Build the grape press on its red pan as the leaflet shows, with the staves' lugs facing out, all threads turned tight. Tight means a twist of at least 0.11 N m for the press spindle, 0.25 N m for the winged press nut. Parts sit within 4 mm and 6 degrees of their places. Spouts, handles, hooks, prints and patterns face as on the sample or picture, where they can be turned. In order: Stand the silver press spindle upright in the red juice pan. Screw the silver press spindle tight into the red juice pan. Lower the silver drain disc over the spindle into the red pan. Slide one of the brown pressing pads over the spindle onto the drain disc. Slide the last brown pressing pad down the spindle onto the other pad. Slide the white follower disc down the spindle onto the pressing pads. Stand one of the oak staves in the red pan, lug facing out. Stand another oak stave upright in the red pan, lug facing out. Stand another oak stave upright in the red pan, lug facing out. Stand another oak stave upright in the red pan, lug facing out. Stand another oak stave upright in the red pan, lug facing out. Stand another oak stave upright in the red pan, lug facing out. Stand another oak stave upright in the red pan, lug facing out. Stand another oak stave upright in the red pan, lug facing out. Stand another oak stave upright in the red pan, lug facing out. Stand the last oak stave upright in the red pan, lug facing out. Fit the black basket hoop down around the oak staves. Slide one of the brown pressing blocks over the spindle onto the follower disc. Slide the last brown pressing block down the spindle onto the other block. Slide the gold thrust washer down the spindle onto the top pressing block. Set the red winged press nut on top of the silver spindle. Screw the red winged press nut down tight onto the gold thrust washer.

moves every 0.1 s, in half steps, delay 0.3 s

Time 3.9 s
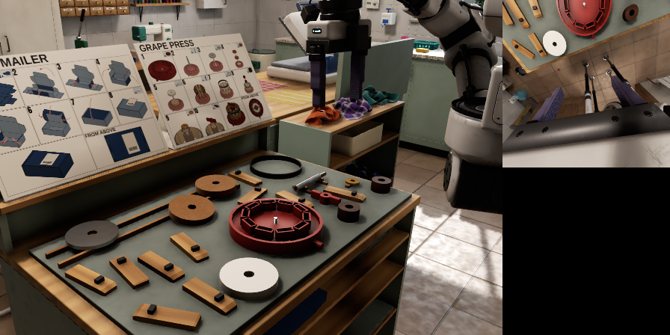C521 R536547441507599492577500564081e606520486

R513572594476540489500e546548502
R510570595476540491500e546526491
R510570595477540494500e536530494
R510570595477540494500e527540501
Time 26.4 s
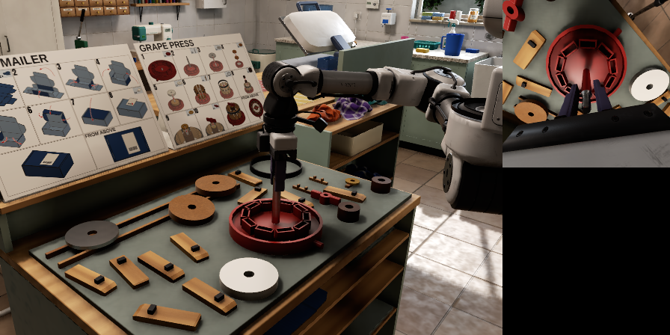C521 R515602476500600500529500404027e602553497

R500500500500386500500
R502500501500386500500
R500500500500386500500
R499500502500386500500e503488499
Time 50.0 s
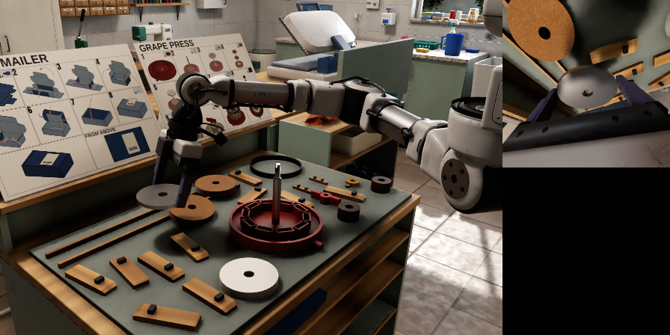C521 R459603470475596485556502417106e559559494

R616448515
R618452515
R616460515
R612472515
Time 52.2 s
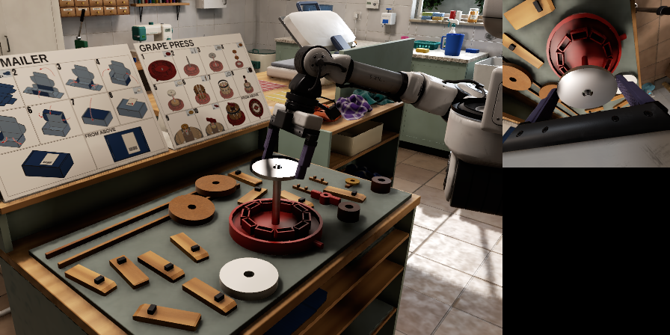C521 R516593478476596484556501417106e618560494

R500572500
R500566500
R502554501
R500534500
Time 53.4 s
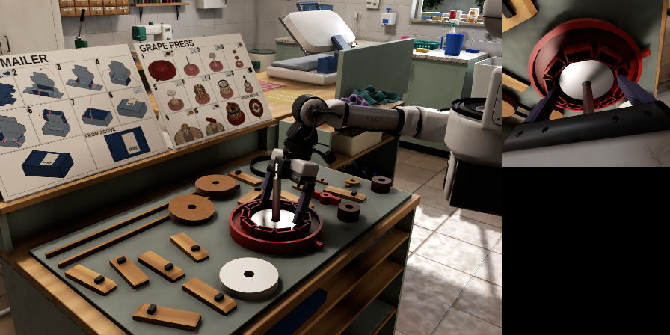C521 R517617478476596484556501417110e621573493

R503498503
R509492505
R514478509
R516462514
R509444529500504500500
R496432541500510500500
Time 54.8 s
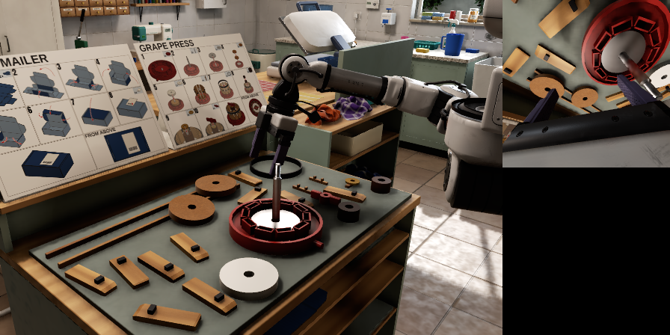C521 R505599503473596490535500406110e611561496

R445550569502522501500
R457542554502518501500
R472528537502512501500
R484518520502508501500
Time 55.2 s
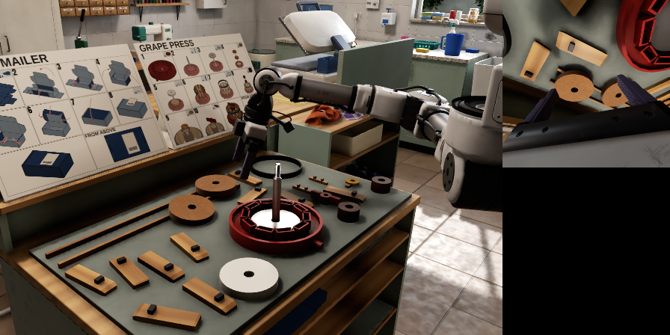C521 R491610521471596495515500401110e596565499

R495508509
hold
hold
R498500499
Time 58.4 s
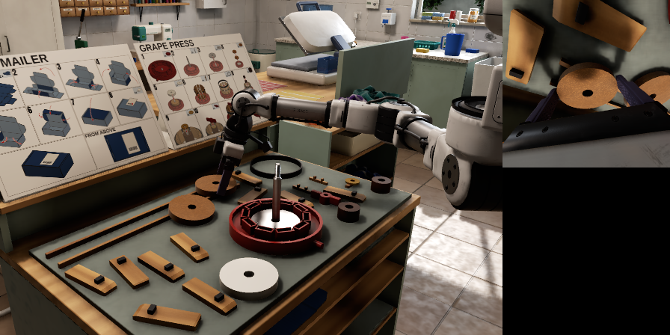C521 R479623527470596498508501400105e582571499

R520456473
R534442455
R545432442
R552426432
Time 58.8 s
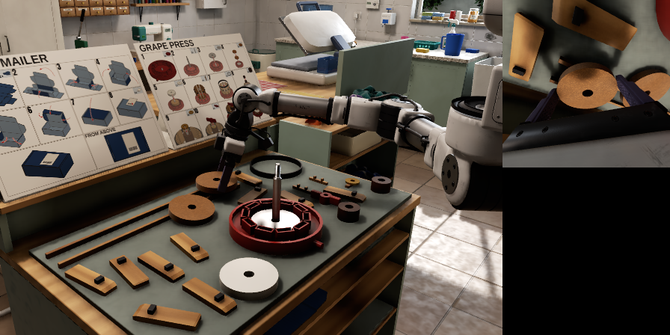C521 R481619525470596499508501400105e583569499

R554424428
R555424424
R555424424
R558428423498500499500
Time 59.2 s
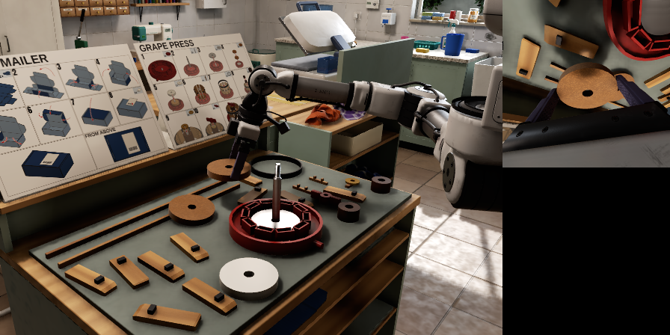C521 R490605513470595499508501400105e595562499

R558434421
R559448419e550480484
R559464419498500499500e550490484
R554482428
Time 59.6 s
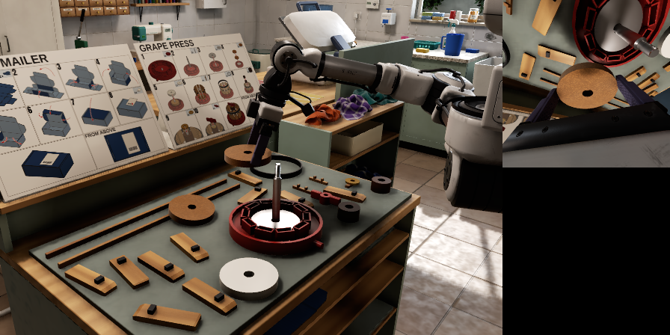C521 R502590497471596499508501400105e607554497

R543492441
R528500459
R516502478
R507502492
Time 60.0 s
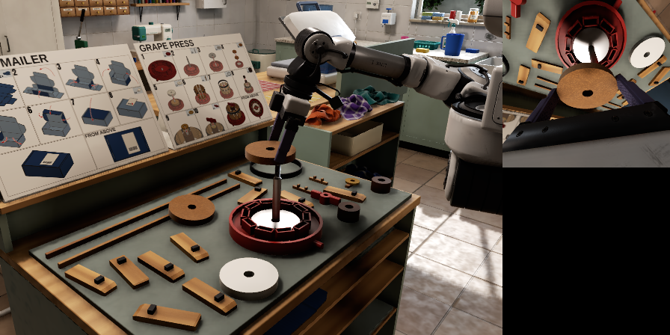C521 R514583481471596499507501400105e617551493

hold
hold
hold
hold
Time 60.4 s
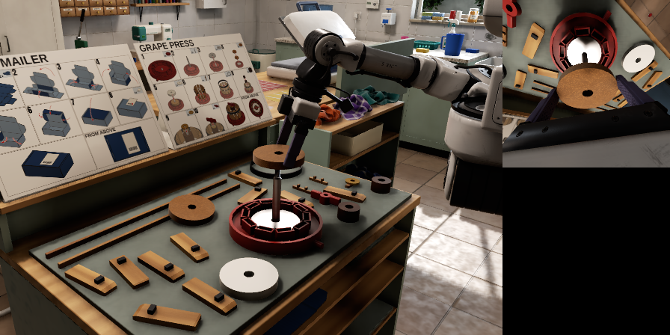C521 R517584477471596498508500400105e621551492

R499502497
R499508497
R498522499
R500534500
R500544500
R500548500
R500558500
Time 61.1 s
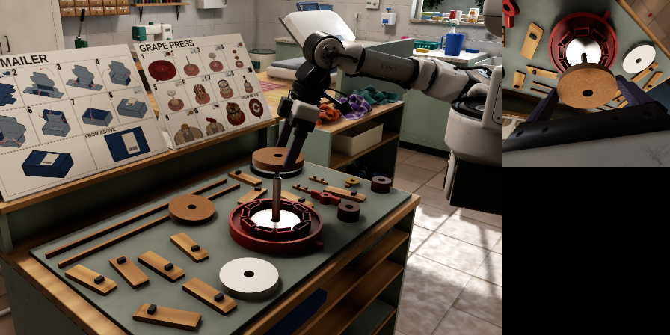C521 R517586476471596498508500400105e621552492

R500568500
R500574500
R500576500
R501570498
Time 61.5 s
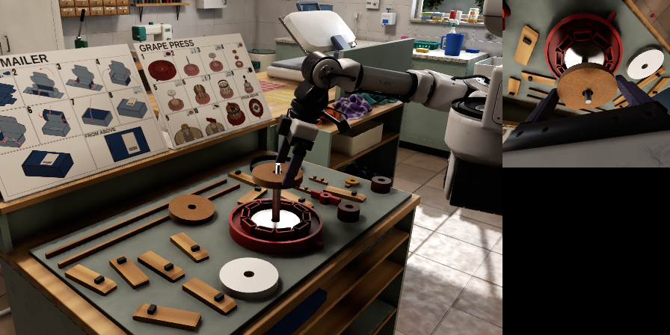C521 R517596476471596498508500400105e622557493

R500558500
R500538500
R500520500500500500510
R500508500
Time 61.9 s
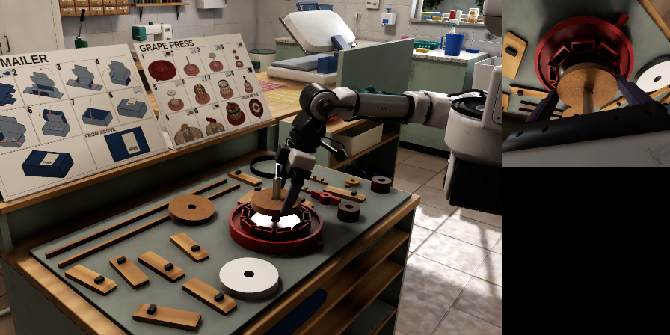C521 R517612476471596498508500400105e623565492

hold
hold
hold
hold
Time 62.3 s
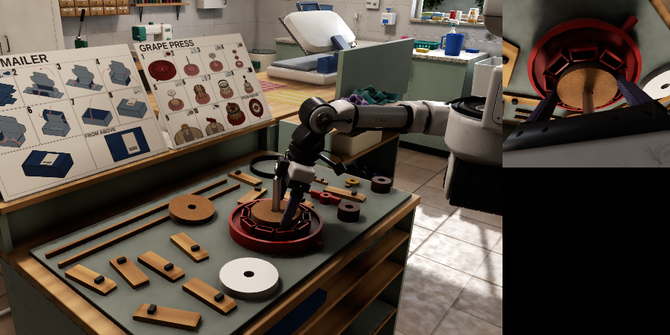C521 R517618476471596498508500400105e623568492

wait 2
R504498499
R510492502
R516478502
R518462502
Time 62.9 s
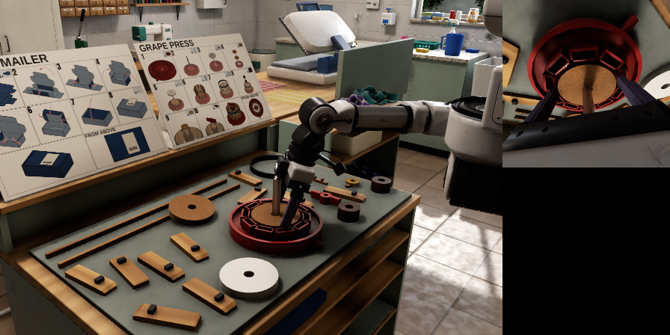C521 R517618476471596498508500400110e623568492

R506446506501496503500
R488436515503490503500
R457434525505482504500
R428440533505476504500e433482527
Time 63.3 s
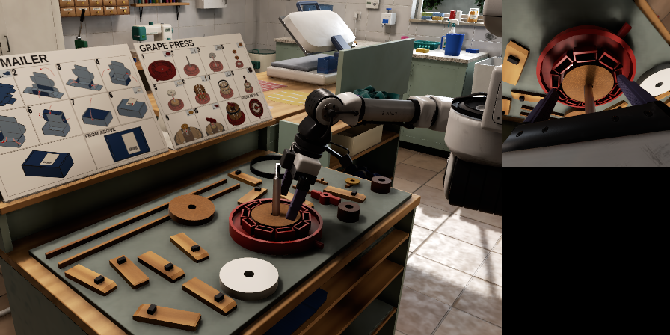C521 R520612477471596498508500400110e626565491

R407462539507472505500
R400488542509470505500
R400518542508470507500
R402544541509472505500
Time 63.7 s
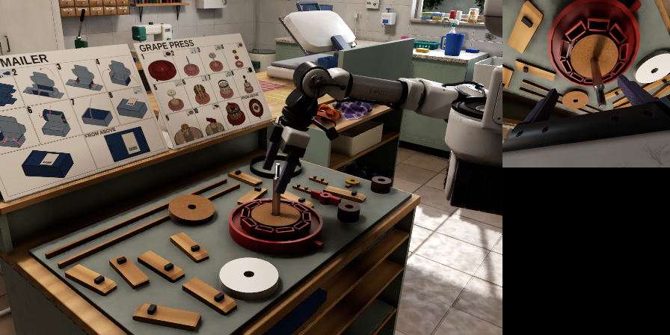C521 R509599483468595497522504402110e619560494

R410564537509474505500
R416570533509474505500
R430562528507478505500
R447550523506484502500
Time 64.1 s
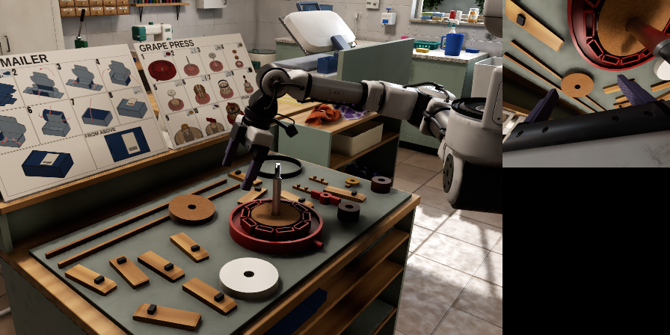C521 R488603491466594495542511410110e600562498

R467534516504490501500
R482520508
R492508504
R497504501502500501500
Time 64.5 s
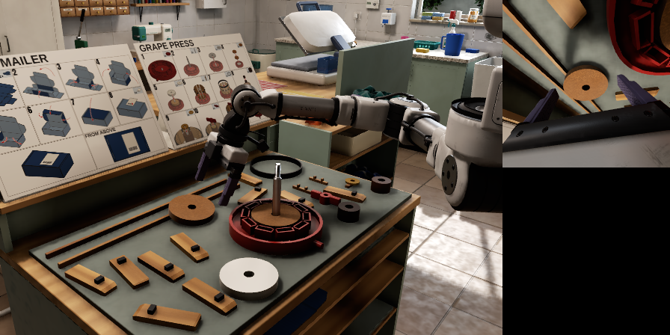C521 R475615497465593494554515417110e587569499

hold
hold
hold
R496508499
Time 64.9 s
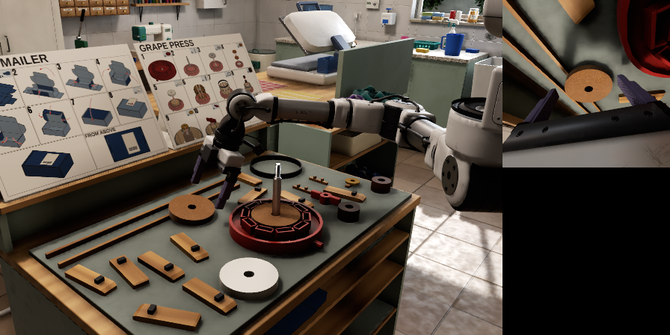C521 R473617497464593494555516418110e584570499

R492520497
R484532496
R481536495
R479528492502498501500
R483514489
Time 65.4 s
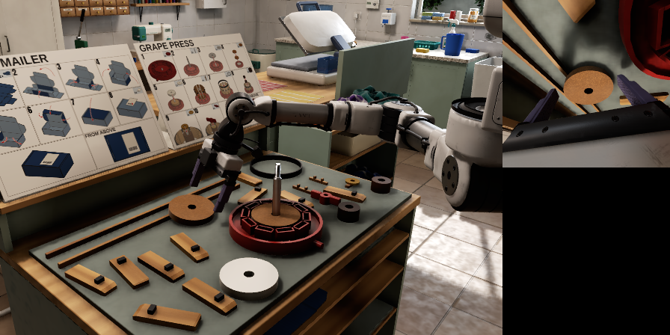C521 R472619497464593494555516418110e584571499

R488504491
R491502495
hold
hold
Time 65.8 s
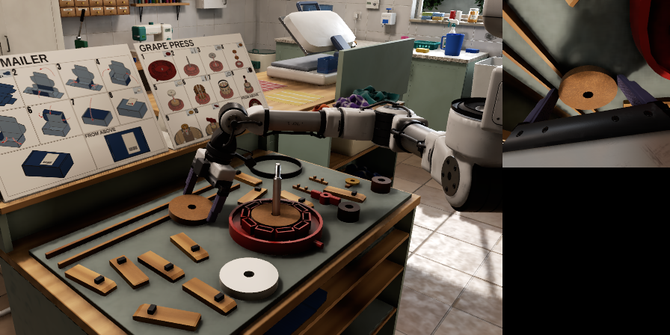C521 R468624495464593495556517419110e580573499

R500498500500500500460
R500498500500500500460
R498500499500500500460
hold
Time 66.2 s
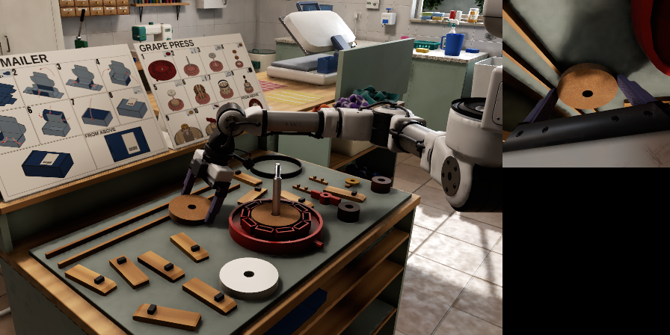C521 R467624495464593495556517419110e579573498

R500500500500500500460
R500500500500500500490
R500500500500500500490
R500500500500500500490
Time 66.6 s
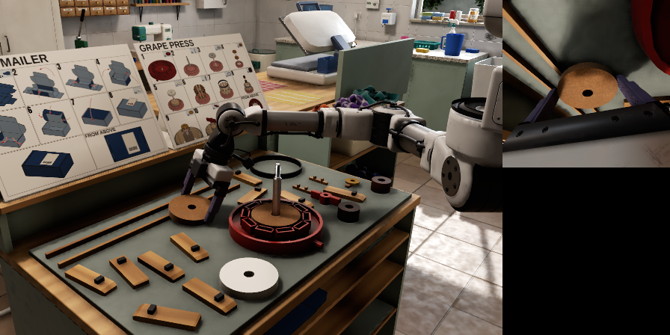C521 R467624495464593495556517419107e579573498

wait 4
R503494499
R505484498
R517464494498500499500
R531444490
R550424484497500497500
R566412477496502494500e545462504
R573404474494502494500
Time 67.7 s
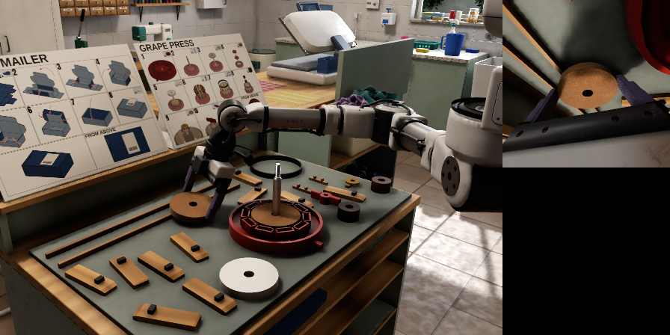C521 R469621494464593494556516419107e580571499

R578404473494500494500
R580406472492500493500
R583410471492500493500
R590428469492500493500
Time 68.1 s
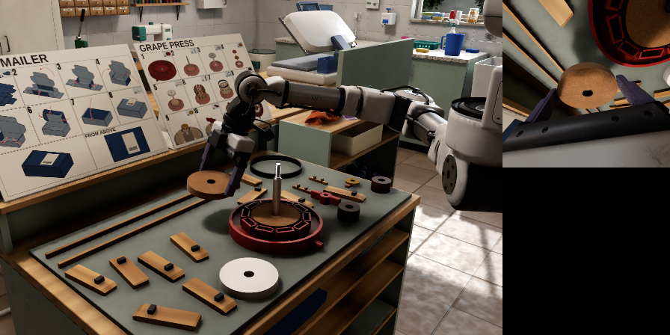C521 R481603490467594492555513418107e590563499

R595452468494500494500
R589478471494500494500
R577496475494500494500
R554504481496500494500
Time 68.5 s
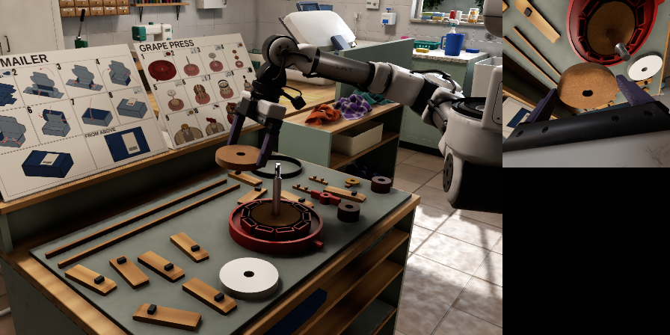C521 R499585484471595488556506417107e603555498

R529504489497498497500
R512502496
R504502499498500499500
hold
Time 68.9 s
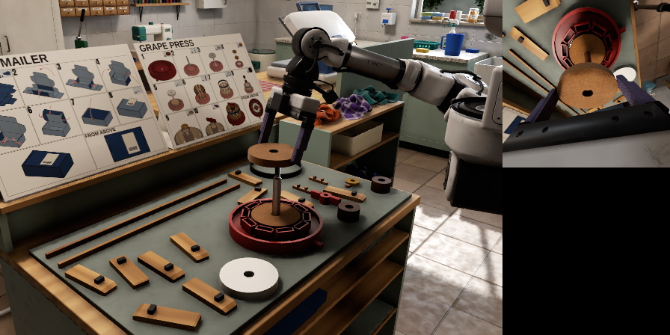C521 R515583478475596485556501417107e616555495

R500500500
hold
hold
R500502500
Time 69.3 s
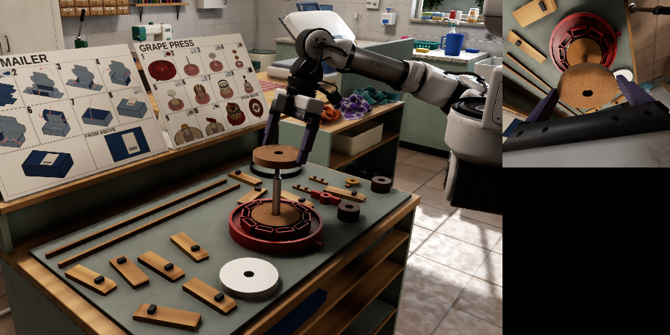C521 R517583478476596484556500417107e617556494

R500508500
R500522500502500501500
R500532500
R500540500
R500546500
R500556500
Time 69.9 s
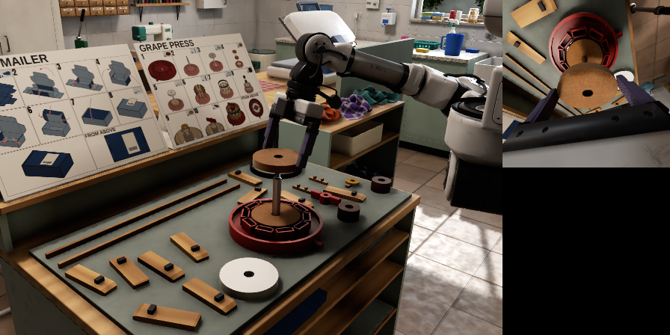C521 R517586478476596484556501417107e617557494

R500562500
R500570500
R500572500
R500566500
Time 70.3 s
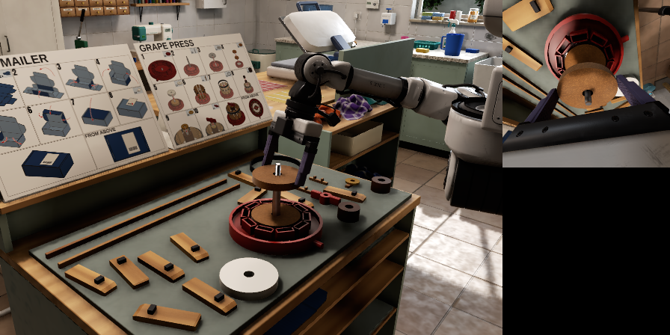C521 R517597478476596484556501417107e619562494

R500556500
R500536500
R500518500500500500510
R500508500
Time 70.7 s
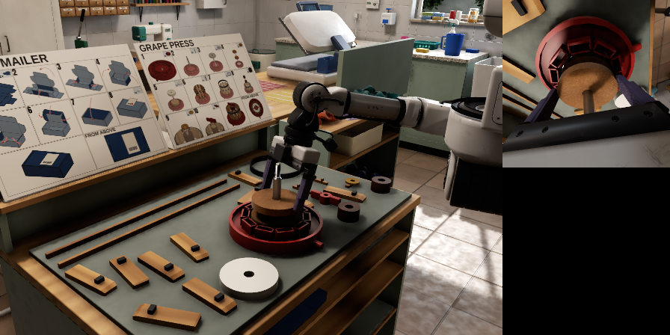C521 R517612478475596484556501417107e620569493

hold
hold
hold
hold
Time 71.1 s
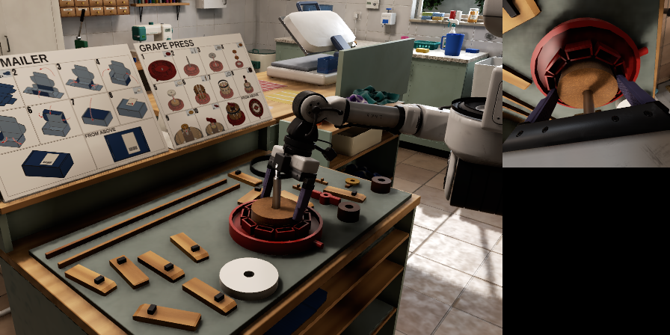C521 R517616478475596484556501417108e620572493

hold
R504498501
R507494505
R512482509
R516468510
R515454501500496500500
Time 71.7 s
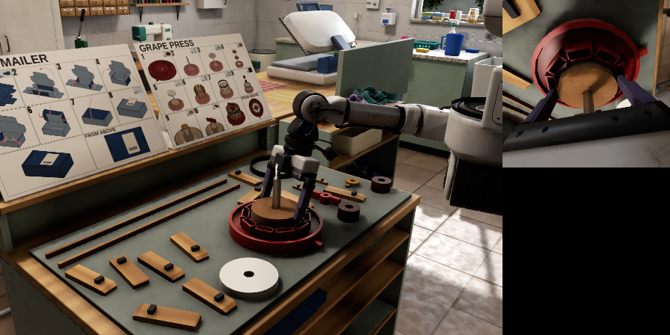C521 R517615478476596484556501417110e621572493

R509448488500492500500
R495452462500484500500
R480464437500478500500
R467482416501472498500
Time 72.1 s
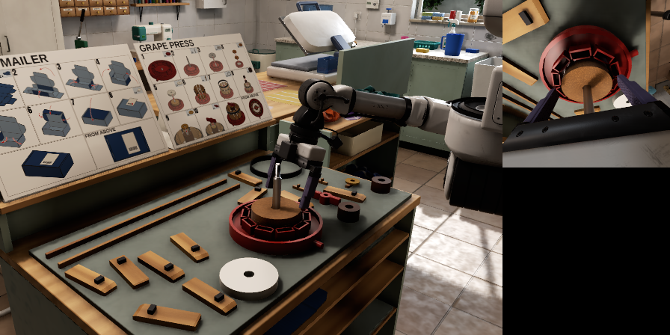C521 R520608479476596484558501418110e623569492

R460502405499468497500
R461524403498466499500
R463542408497468501500
R467554416499472502500e428532510
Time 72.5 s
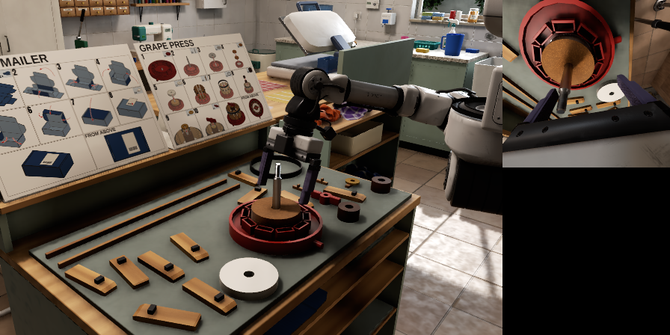C521 R515602465479596481571501429110e616564495

R469558423500476500500
R474552437500480500500
R481542453500484500500
R488526470500490500500
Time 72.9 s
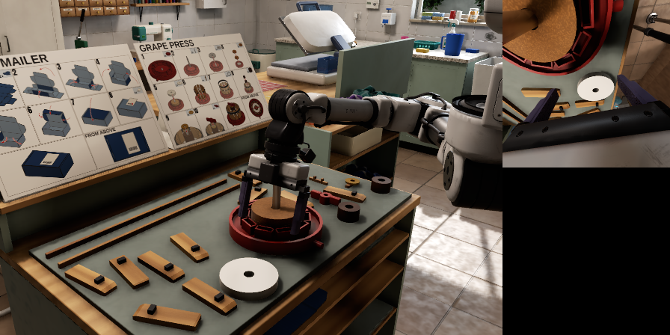C521 R508611446484596476585500447110e600568498

R494514483499494502500
R496506492
hold
hold
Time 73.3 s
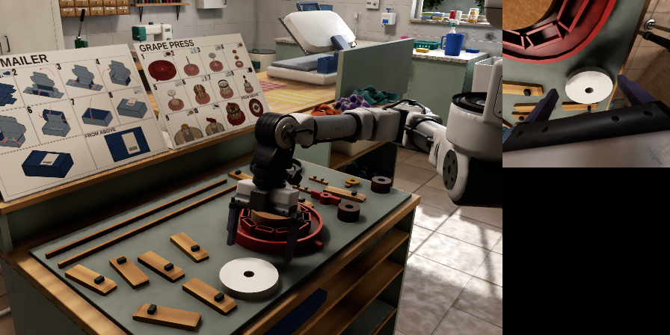C521 R504619437487596474590500456110e589571499

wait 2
R499508497
R498520493
R494532487
R493536485
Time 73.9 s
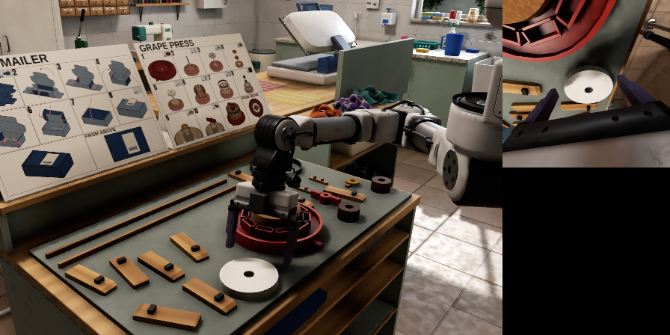C521 R504619436487596474590501456110e588572499

R490528481
R492514482
R494504487
R496502492
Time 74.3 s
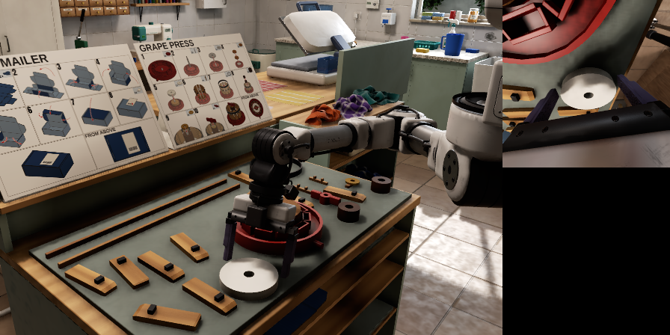C521 R503626434487596474590500456110e586575498

hold
hold
R500500500498500499460
R498500499498500499460
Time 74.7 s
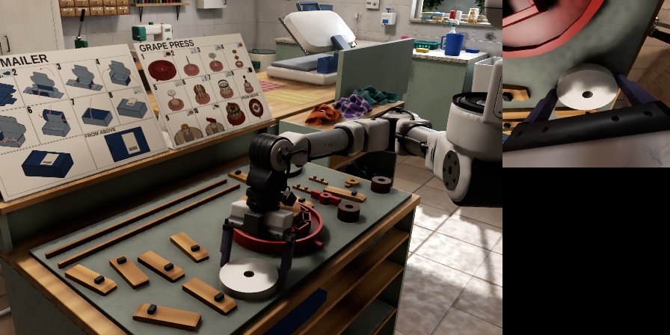C521 R501627431487596474590500456110e583576498

R498500499500500500460
hold
R501500498500500500460
R500500500500500500490
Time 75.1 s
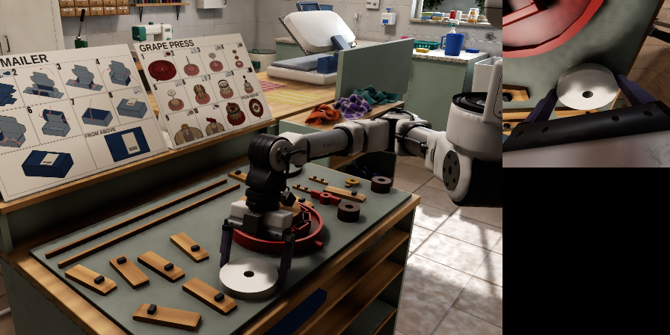C521 R501627431487595473590500456110e583576498

R500500500500500500490
R500500500500500500490
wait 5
R502492501
R502482505
R505462517
R508444531
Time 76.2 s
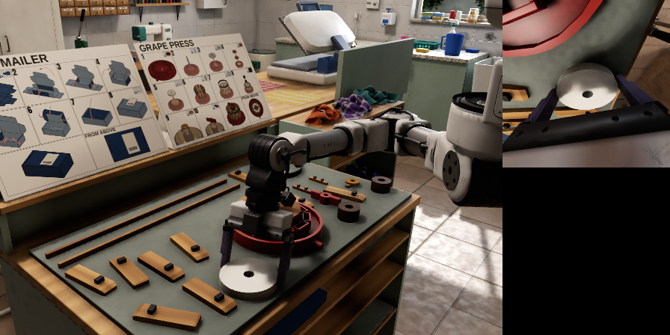C521 R501627431487596473590500456106e583576498

R514424550
R520410563
R523402572e547462500
R524402575
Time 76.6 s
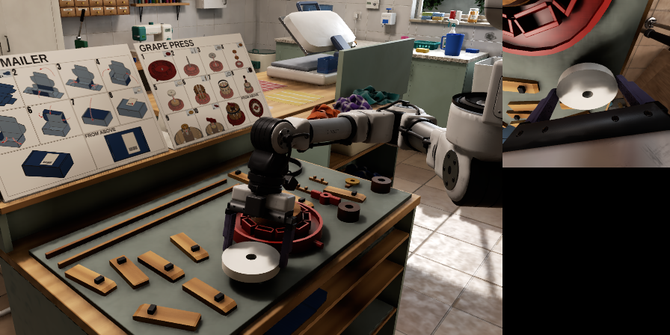C521 R503618435487596473590500456106e586572499

R523404577
R524410579
R526428586
R529448591
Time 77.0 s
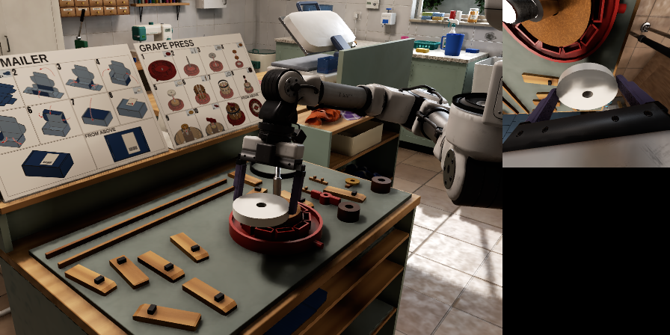C521 R507597451487596473590500456106e596564499

R526474586
R524494575
R517502553
R510502531e517486495
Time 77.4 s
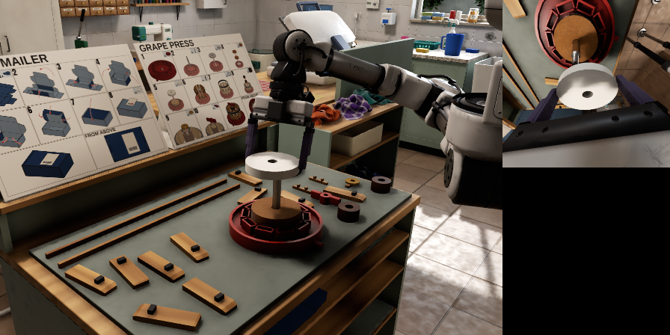C521 R513583469487595473590500456106e604558498

R503502514e510472495
Re508476496
hold
hold
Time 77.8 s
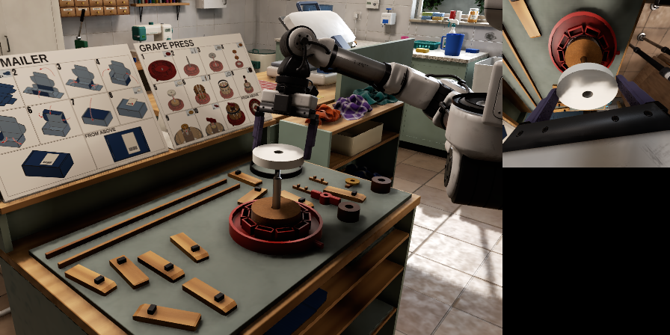C521 R516583479487596474590500456106e609558497

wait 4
R500502500
R500508500
R501518498
R499528497502500501500
